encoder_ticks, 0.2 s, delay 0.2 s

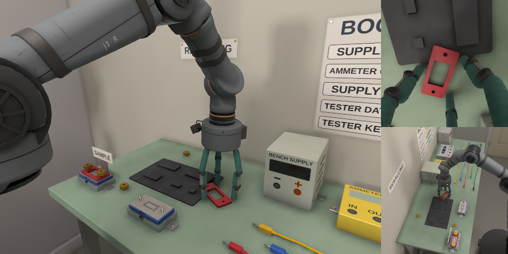R joints 33 -28 55 86 -7 45 34, 618 -106 19, 0 5 -100, 82 58 3, 76. Torso joints 810. Base. Camera 146 -393 384, 74 59 -31, 61 -79 -4
2422,1729,2673,3031,1966,2565,2438,76,810,0,0,2048

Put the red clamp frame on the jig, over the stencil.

2422,1729,2673,3032,1967,2563,2439,61,810,0,0,2048
